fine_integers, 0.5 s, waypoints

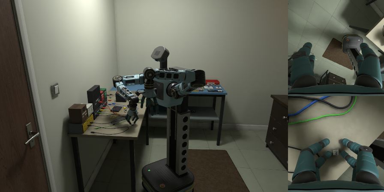R 313 -122 828, 1 -24 -97, -100 -4 0, 28, tips 19 -22 131, 19 22 131, -19 20 131, -19 -20 131. L 410 368 1135, 0 0 -100, -1 -100 0, 112, tips 19 66 131, 19 -66 131, -19 -66 131, -19 66 131. Base. Camera 977 1369 1600, -44 -84 -31, -88 47 -1
31263,-12239,82842,21377,-20477,2617,2796,1881,-2249,13091,1857,2167,13095,-1857,2014,13103,-1857,-2004,13059,41014,36779,113528,-31393,140,-25,11170,1858,6608,13105,1857,-6614,13101,-1857,-6614,13101,-1857,6610,13103,0,0,0

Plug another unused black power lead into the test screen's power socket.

31314,-12243,86225,21369,-20476,2633,2586,1864,-2067,13087,1857,2132,13099,-1857,2108,13103,-1857,-2013,13037,40984,36772,113531,-31400,140,-24,11170,1858,6608,13105,1857,-6614,13101,-1857,-6614,13101,-1857,6610,13103,23,-11,-2
